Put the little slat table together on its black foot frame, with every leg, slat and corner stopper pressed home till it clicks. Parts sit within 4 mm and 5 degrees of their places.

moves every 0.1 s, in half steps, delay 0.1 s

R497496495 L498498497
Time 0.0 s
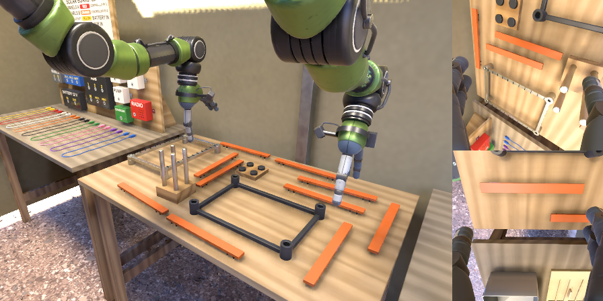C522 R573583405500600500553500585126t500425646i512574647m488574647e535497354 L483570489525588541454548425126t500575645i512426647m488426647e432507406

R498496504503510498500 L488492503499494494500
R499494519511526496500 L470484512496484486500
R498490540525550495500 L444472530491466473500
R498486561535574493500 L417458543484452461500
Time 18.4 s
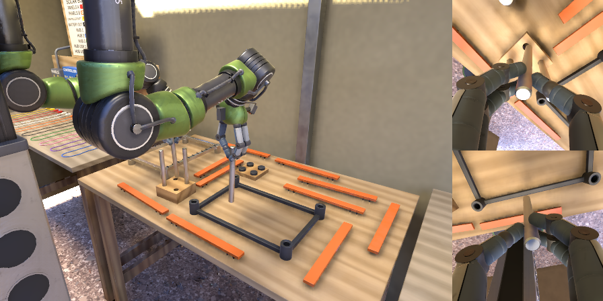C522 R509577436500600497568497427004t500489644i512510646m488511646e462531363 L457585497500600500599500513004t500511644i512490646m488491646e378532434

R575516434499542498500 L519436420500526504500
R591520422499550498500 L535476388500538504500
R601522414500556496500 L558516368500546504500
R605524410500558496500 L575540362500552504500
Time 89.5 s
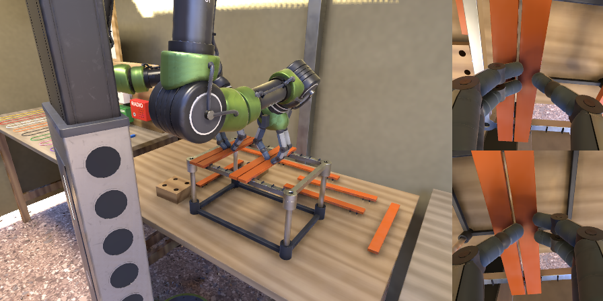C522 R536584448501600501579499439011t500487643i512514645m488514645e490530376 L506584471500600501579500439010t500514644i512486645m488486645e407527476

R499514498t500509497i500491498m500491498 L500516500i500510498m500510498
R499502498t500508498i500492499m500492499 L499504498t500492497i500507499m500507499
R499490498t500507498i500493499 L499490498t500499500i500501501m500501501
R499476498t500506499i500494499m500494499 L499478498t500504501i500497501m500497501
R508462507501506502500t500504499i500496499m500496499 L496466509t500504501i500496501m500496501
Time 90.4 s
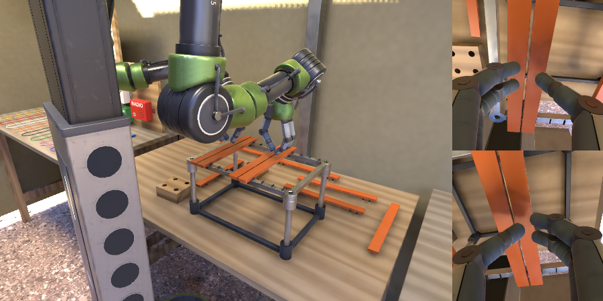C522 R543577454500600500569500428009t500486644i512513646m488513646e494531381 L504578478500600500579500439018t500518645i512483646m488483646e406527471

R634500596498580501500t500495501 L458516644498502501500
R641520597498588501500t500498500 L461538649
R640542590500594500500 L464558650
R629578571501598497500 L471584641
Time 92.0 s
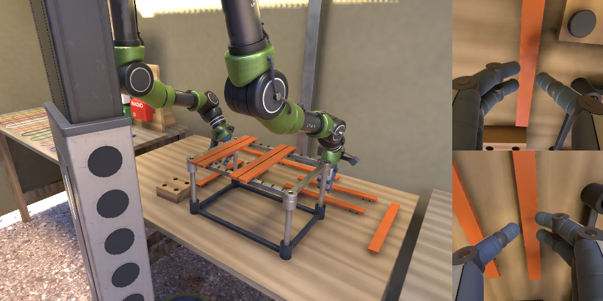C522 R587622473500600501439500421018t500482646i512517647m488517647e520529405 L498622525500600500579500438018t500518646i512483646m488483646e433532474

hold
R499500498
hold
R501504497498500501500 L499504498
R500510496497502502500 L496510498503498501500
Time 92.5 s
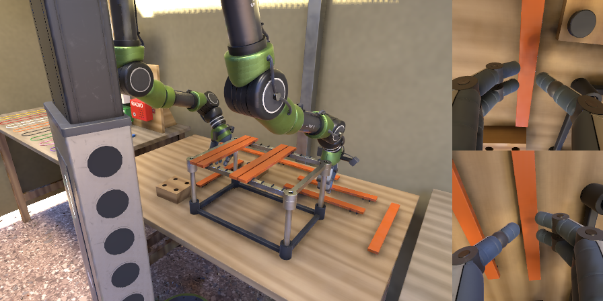C522 R587622473500600500439500421018t500482646i512517647m488517647e520529405 L498622525500600500579500438018t500518646i512483646m488483646e434532474

R500520493495502503500 L495520496504498502500
R500530493 L496528498
R500534496 L496532498504500502500
R501534497 L497534499
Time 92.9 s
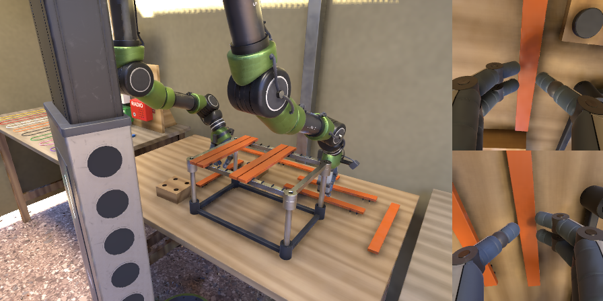C522 R588626472498600498438498421018t500482646i512517647m488517647e522528408 L497626524499600501579502439018t500518646i512483646m488483646e434532475

R499530498 L499530498
R499524498 L499524498
R499516498 L499516498
hold
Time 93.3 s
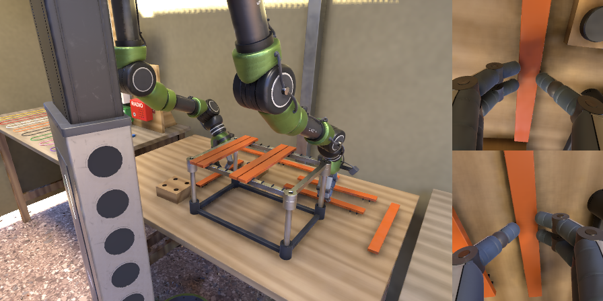C522 R588630472498600498438498421018t500482645i512517647m488517647e524527410 L497630524498600502579503439018t500518646i512483646m488483646e435532476

hold
hold
hold
R496504498498498501500t500506498i500495498m500495498 L497504499498500501500t500494498i500504499m500504499
hold
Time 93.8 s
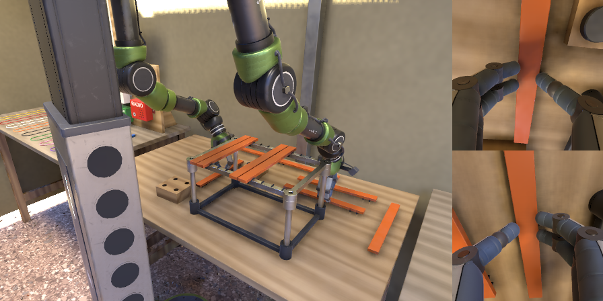C522 R588630472498600498438498421018t500482645i512517647m488517646e525527410 L497630524499600502579502439017t500518645i512483646m488483646e435532477

R496502498 L497502499
Ri500496499m500496499 L497500499
R498500497
hold
L499500498
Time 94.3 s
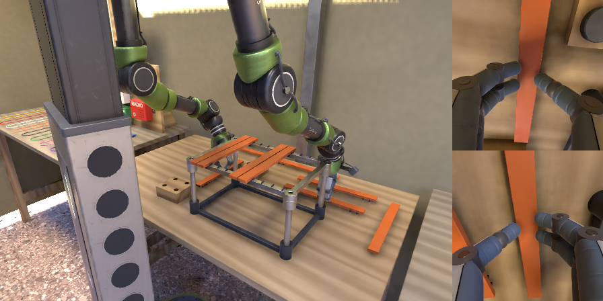C522 R588630472498600498439497421015t500484645i512516646m488516646e525527410 L497630524498600501579502439014t500516644i512484646m488484646e436532477

hold
Lt500496499i500504499m500503499
Rt500504499i500496499m500496499 Lt500496499m500504499
Rt500505499i500495499m500495499 Lt500495499i500505499m500504499
Rt500505499 Lt500495498i500505498m500505498
Rt500505498i500494498m500495498 Lt500494497i500505498
R497502499t500506498m500494498 L496500498t500493497i500506498m500506498
R496498498t500507497i500493497 L496496498t500492497
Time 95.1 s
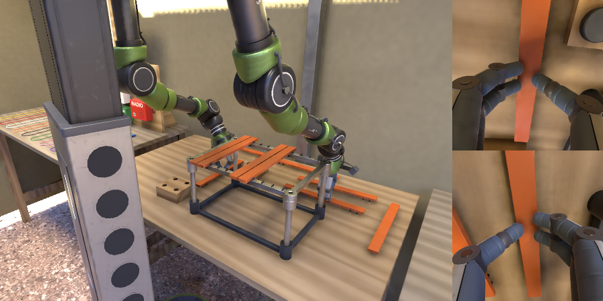C522 R588629472498600498439497421010t500487644i512514646m488514646e525527410 L497630525498600502579502439010t500514644i512486646m488486645e435532477

R496488498m500493497 L496486498t500491497i500507498m500507498
R496474498t500508496i500492497m500492497 L499474498i500508497
R498448501500498500500t500509496i500491497m500491497 L501452502t500490496m500508497
R497422506501494502500t500510496 L504432502500498500500t500489495i500509496m500509496
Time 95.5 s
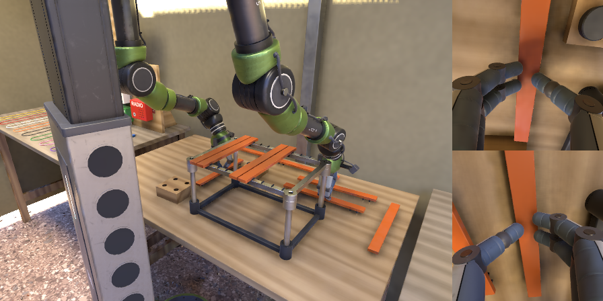C522 R588627472498600497439497421010t500487644i512514646m488514646e523528408 L497627524498600501579502439010t500513644i512486646m488486646e434532475

R496390516501488502500t500511495i500490496m500490496 L504410500t500488495i500510496m500510496
R493364525503482505500 L503392494
R490344531504474507500 L501380481499498498500
R486334531505468509500 L498372469t500489495
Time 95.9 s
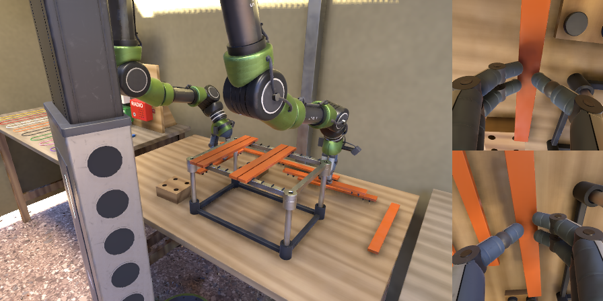C522 R587608475497600499446497416010t500487644i512514646m488514646e518529404 L498611524498600501580502439010t500513644i512486646m488486646e431532471

R478328526505458509500 L496368449m500509496
R467330514506446506500m500491496 L495364431499498498500
R446350490506432503500 L501366409
R423378463505420501500 L509372391
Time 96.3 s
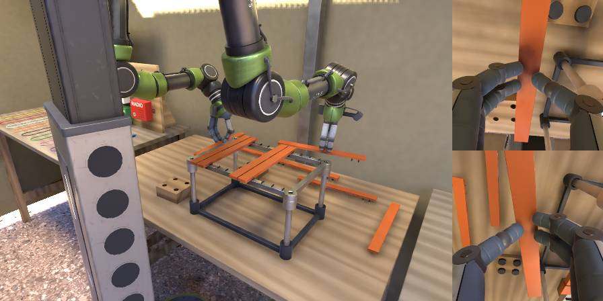C522 R584585479494600500464498407010t500487644i512514646m488514646e518530404 L498593517499600501580501440010t500513644i512486646m488486646e425531466

R402418434503408498500 L522386374
R387448412502398496500 L532404359
R377478398502390496500 L542428349499502498500
R372498394502388496500 L550452342
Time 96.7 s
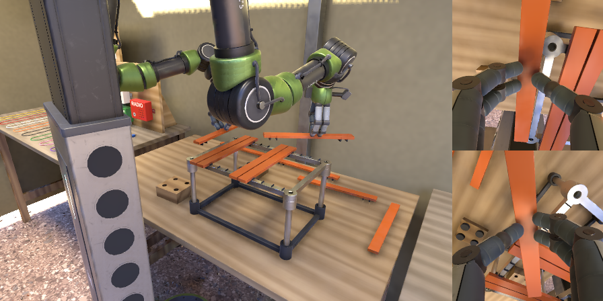C522 R567571467497600499520500402010t500487644i512514646m488514646e508532395 L502575495499600502580502440010t500513644i512486646m488486646e412528466

R375518394502392496500 L553484347496502498500
R386528402502400496500 L550510358496502498500
R406530420502420499500 L542526384496502498500
R429526441502440499500 L531528413
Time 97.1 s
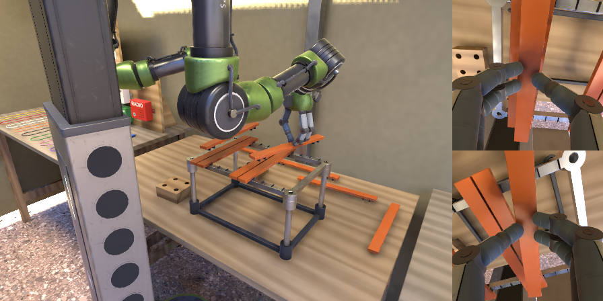C522 R549574452500600499568499427010t500487644i512514646m488514646e496532384 L510574473499600501580501439010t500513644i512486646m488486646e411528476

R457518465501464502500 L517522446
R476510482
L503506489
hold
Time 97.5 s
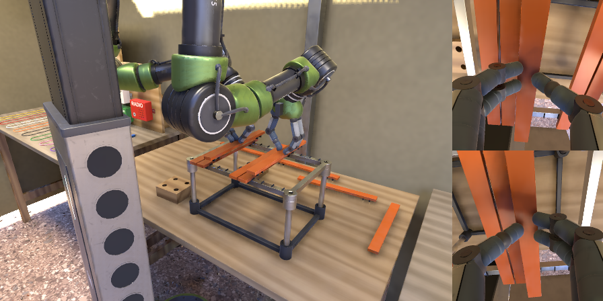C522 R544576447500600500578500438010t500487644i512514646m488514646e492531381 L512576466500600501579500439010t500513644i512486646m488486646e412529479

hold
hold
R501514497499498498500 L500514500500502500500
R502528496 L498528501500504500500
R502538496 L498536501
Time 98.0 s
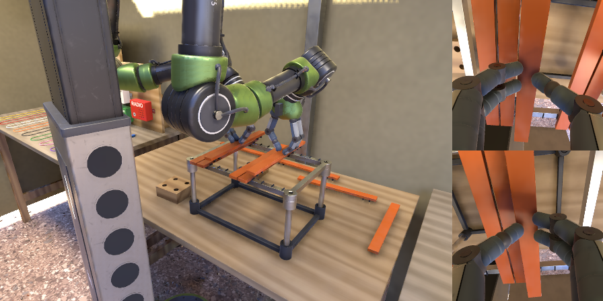C522 R544577447500600500579500438010t500487644i512514646m488514646e492531381 L513577466500600500579500439010t500513644i512486646m488486646e413529479

R501538497 L498536501
R499534498 L500534500
R496532498 L499532498
R497530499 L499530498
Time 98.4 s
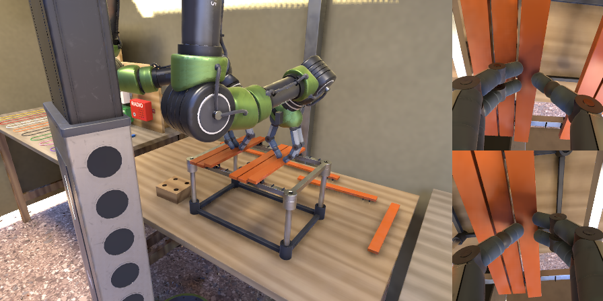C522 R544583447500600499579499439010t500487644i512514646m488514646e492531381 L513583466500600500578500438010t500513644i512486646m488486646e413529478

R499532498 L499526498
R499534498 L497528499
R499534498 L500530500498500501500
R499534498
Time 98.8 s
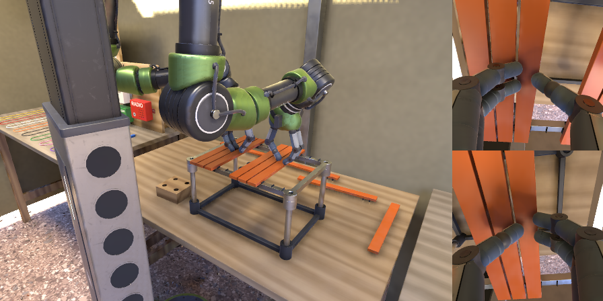C522 R544584447502600500579499439011t500487643i512514645m488515645e492531381 L512584466501600501578500438010t500513644i512486645m488486645e413529478

L500528500
hold
hold
R501518497t500509497i500491498m500491498 L500514500t500492497i500507499m500507499
R499504498t500508498m500492499 L499502498t500494499i500505500m500505500
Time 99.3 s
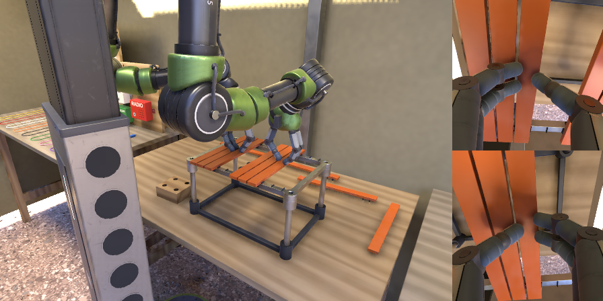C522 R544584447502600500579499439011t500487643i512515645m488515644e492531381 L512584466501600500578500438010t500513644i512486645m488486644e413529478

R498490497t500507498i500492499 L499488498t500496499i500504500m500504500
R498478497t500507498i500493499m500493499 L499474498500502500500t500497499i500503500m500502500
R504468500501504502500t500505499i500495499m500495499 L510462510499510498500t500499500i500501500m500501500
R515460505501510502500t500503499i500497499m500497499 L529454527501524497500t500501500m500500501
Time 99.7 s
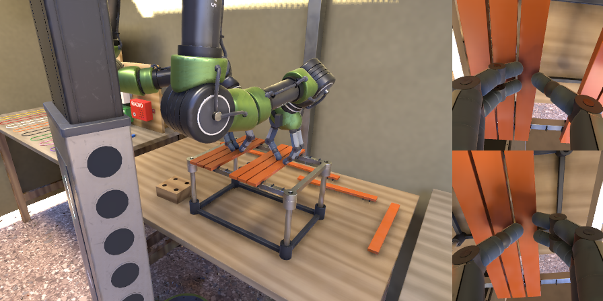C522 R544582447500600499579499439010t500486644i512513646m488513646e492531380 L513582467500600500578500437007t500512644i512488645m488487645e413529478

R535466512502520499500t500502500i500499500m500499500 L560462556503548498500t500506502i500495501m500496501
R552480518500528500500t500494502i500506502m500506502 L592472583508570498500m500496501
R570492525500536500500 L617490608511592496500t500504501
R580500528500542500500 L630508621513604495500
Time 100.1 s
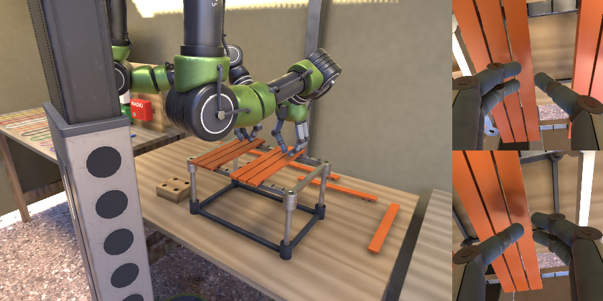C522 R550578449500600500570500429014t500484645i512515647m488515646e496532384 L524577477502600503554501416016t500517645i512483646m488484646e430532477

R586502529500544500500i500502500 L626532623513614495500
R586504529500546500500 L618552621513618495500
R583504528501546497500 L603568614516620495500
R579504529501546497500 L587578607516620495500
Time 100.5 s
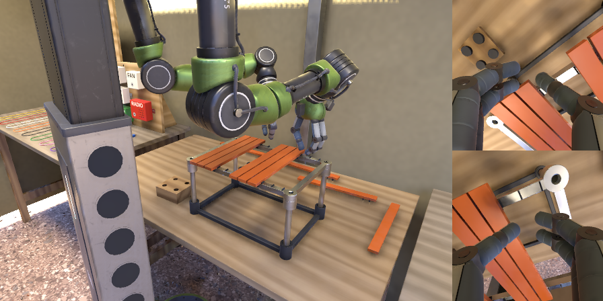C522 R564579454499600499551500414017t500482645i512517647m488517647e503532390 L544584497508599507496508400018t500518645i512483646m488483646e458529485

R578506527501544497500 L570578598518622499500
R576506528502542499500 L557572594517622502500
R575508526502540499500 L540558590516622504500
R572510525500540500500 L527544586514622508500
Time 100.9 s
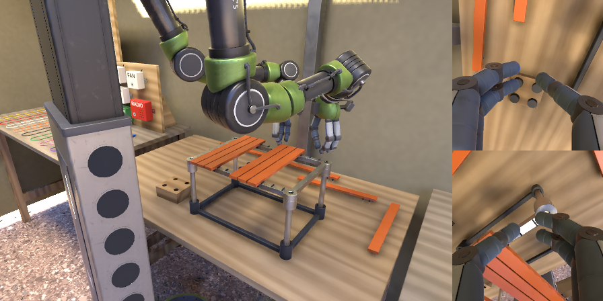C522 R577580459500600500530500405017t500482645i512517647m488517647e510532394 L555596513514599509436516425018t500518645i512483646m488483646e478521493

R570510525499538498500 L513528583514622513500
R567510524499538498500 L502516580514622513500
R564510523501536497500 L494504577512622514500
R564510523501536497500 L488498576512622514500
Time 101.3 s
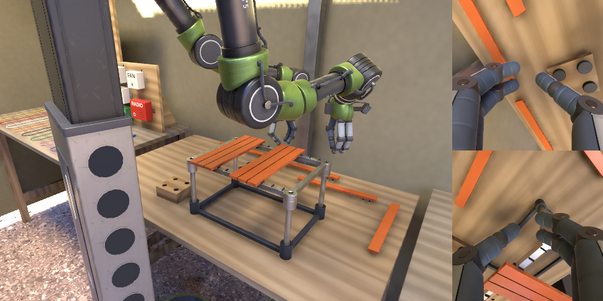C522 R588582462500600499509499400017t500482645i512517647m488517647e517530399 L557600526514599507403515480018t500518645i512483646m488483646e489514497

R563510521501536497500 L486492575511622515500
R563510521502536499500 L483490574511622515500
R563510521502536499500 L483486574511622515500
R561510522502534499500 L480484574510622513500
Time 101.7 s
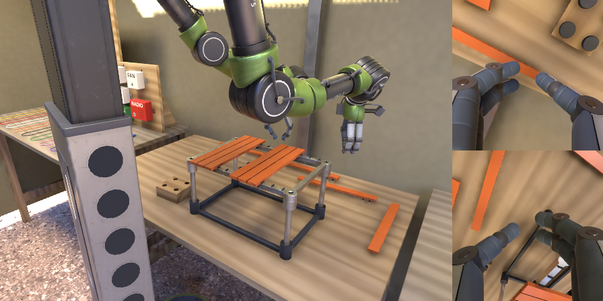C522 R598584466500600500490500401017t500482645i512517647m488517647e523529402 L555598537510599503411507544018t500518645i512483646m488483646e489514498

R561512522501534497500 L477482573509622511500
R561510522501534497500 L477478573508622509500
R560512521499534498500 L476478574507622508500
R560510521500534500500 L476476574507622508500
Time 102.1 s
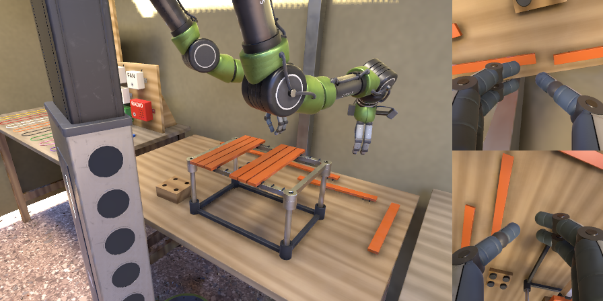C522 R608586469500600500472500404017t500482645i512517647m488517647e530526406 L552596549505600501456501590018t500518645i512483646m488483646e480519498

R560512521500534500500 L476476574504622507500
R561510522501534497500 L476476574503622505500
R558510520501534497500 L476476571502618503500
R553510520501530497500 L478476566504608502500
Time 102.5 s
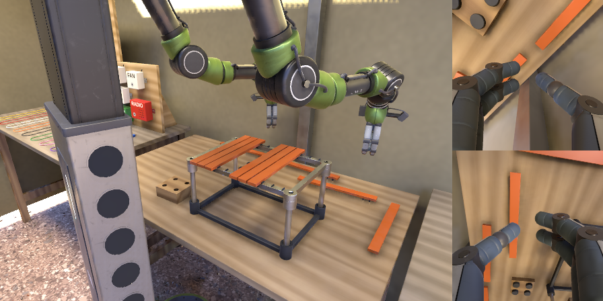C522 R618588473500600500454500411017t500482645i512517647m488517647e537523411 L549592560501600499520501598018t500518645i512483646m488483646e471523499

R543508515501524497500 L481480555503590501500
R532504512499518498500 L485482543503568501500
R519502505500512500500 L490488527503542501500
L494494513
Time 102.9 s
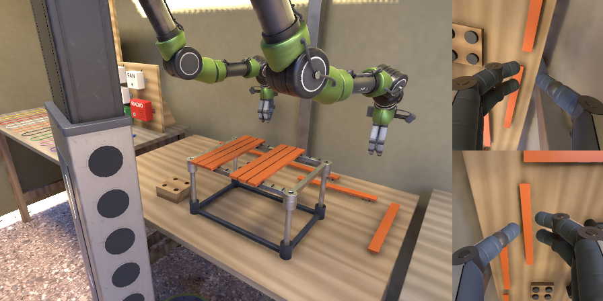C522 R624589475500600500444500417017t500482645i512517647m488517647e542520414 L546590568500600500558500581018t500518645i512483646m488483646e467524501

L498496504502508499500
hold
hold
hold
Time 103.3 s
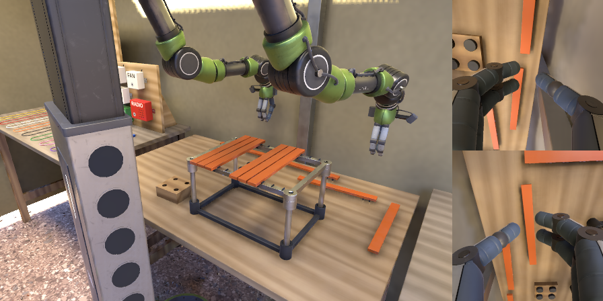C522 R625589475500600500443500418017t500482645i512517647m488517647e542519415 L546589569500600500561500579018t500518645i512483646m488483646e467524502

L497500499
hold
L496500498
hold
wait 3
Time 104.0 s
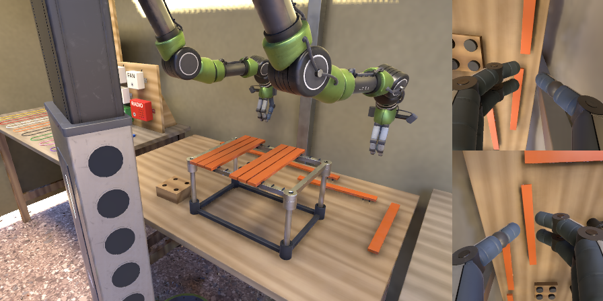C522 R625589475500600500443500418017t500482645i512517647m488517647e542519415 L546589568500600500561500579018t500518645i512483646m488483646e467524501

B499504500
B495516500
B491531499
B487545498
B486551498
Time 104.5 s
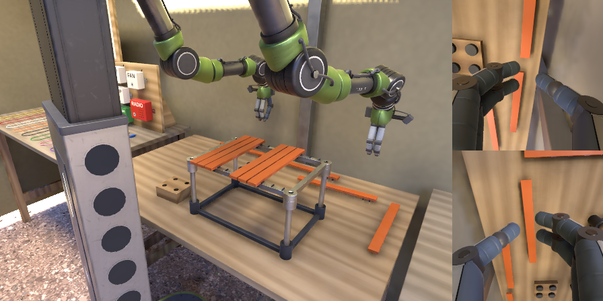C522 R619590479499600500443500418017t500482645i512517647m488517647e533519421 L541589572500600501561500579018t500518645i512483646m488483646e458524508

B485551499
B488543498
L498500492500500500500 B492532494
R480494489501500497500 L482494489 B495517493
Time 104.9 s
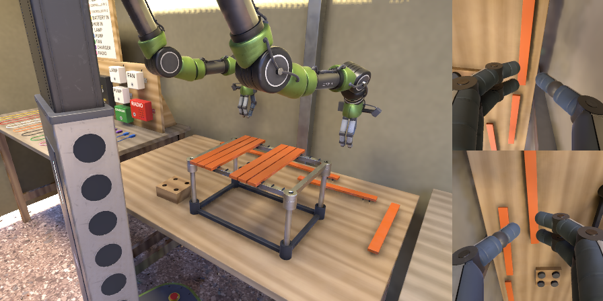C522 R606591493499600499443499418018t500482645i512517647m488517647e515522430 L528591586499600500561501579018t500518645i512483646m488483646e441526517

hold
R481472490
R515458503
L514486504
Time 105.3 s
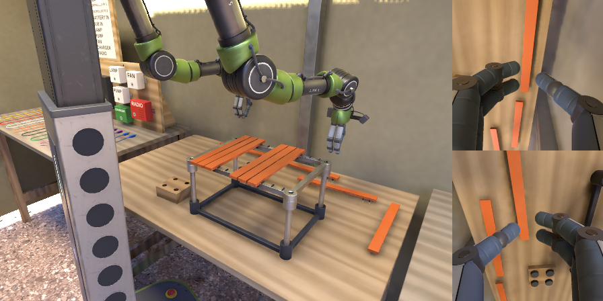C522 R597594490496600496443495418018t500482645i512517647m488517647e510524428 L521591585499600499562502579018t500518645i512483646m488483646e437527515

R532446528509500488500
R523444533508500486500
R516448532
R510464526
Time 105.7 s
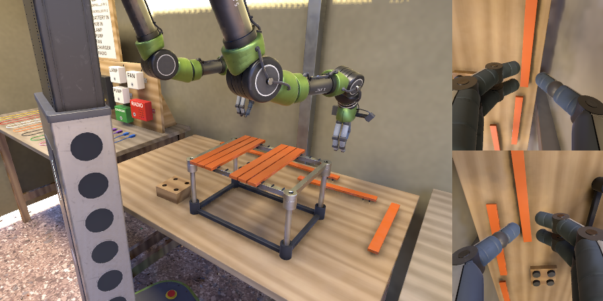C522 R601591490499600500443499418018t500482645i512517647m488517647e512523429 L524588584500600501562500579018t500518645i512483646m488483646e438526516

hold
R501490506501498497500
R499492498
R500486496
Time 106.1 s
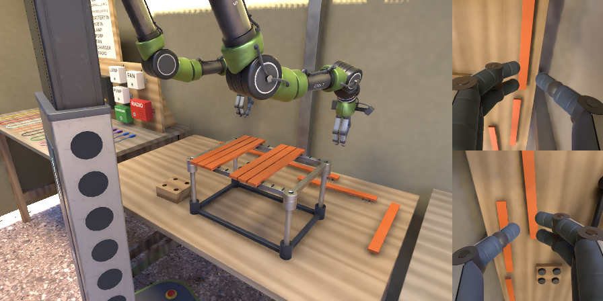C522 R602589494500600499443500418018t500482645i512517647m488517647e512523429 L524590587500600500562500579018t500518645i512483646m488483646e438526517

R502480496 L494494490
R506478503 L494500494
R509486508e555484528 L495514499e549494529
R510502513e556500530 L495534503e550510531
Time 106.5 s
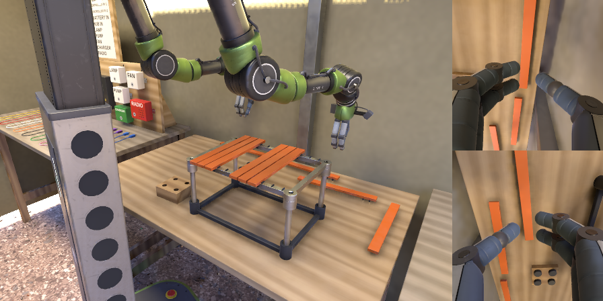C522 R600591491499600499443499418018t500482645i512517647m488517647e511524429 L524589585500600500562500579018t500518645i512483646m488483646e438527516

R508524514503500494500e558516529 L494554506e550526531
R505546513e558522529 L495568507e549532529
R503552510e557524527 L496572505e548534528
R501550506e554524526 L497568502e547536526
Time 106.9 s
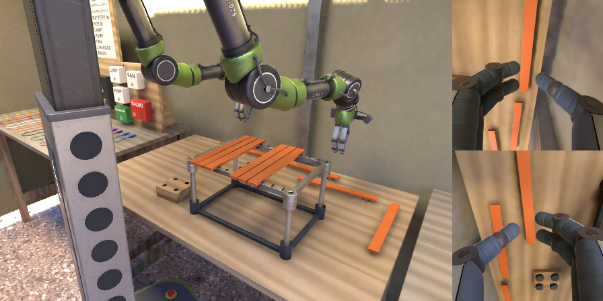C522 R601597492500600500443500418018t500482645i512517647m488517647e512531429 L523597585500600500562500579018t500518645i512483646m488483646e438534517

R502544503e553526525 L496560500e544536525
R502542503502500496500e553526525 L495556499e544536525
R504538502e554526526 L495554499e544536525
R505538504e554526526 L495558499e545536527
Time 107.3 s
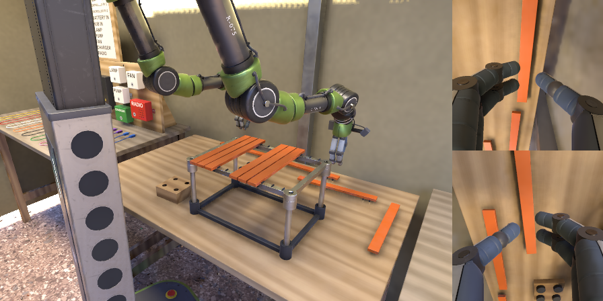C522 R601608492499600499443499418018t500482645i512517647m488517647e512540429 L523606586500600500562500579018t500518645i512483646m488483646e438543516

R506536506e554526526 L496558500e545536527
R505538509e554526526 L496560500e545536527
R503536510e553526527 L495556503e545536527
R503534510e552526526 L495552503e544536525
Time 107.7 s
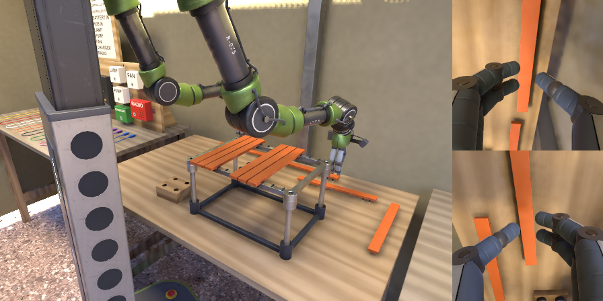C522 R601616491500600499443499418018t500482645i512517647m488517647e512549429 L524615585500600500562500579018t500518645i512483646m488483646e439552517

R502522508e551524524 L495540503e542532524
L496524500
R502496503
R502488503
